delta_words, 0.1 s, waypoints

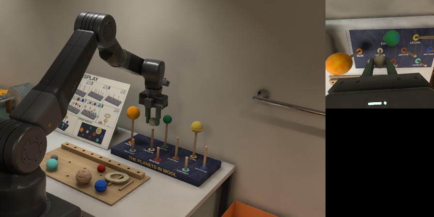R 1 574 1445, 4 100 7, 88 0 -48, 33. Base. Camera 731, 2 34 94, 100 -7 0

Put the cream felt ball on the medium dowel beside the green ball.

R right 3 down 4 away 1 tipaway 0 close 1 B500500500
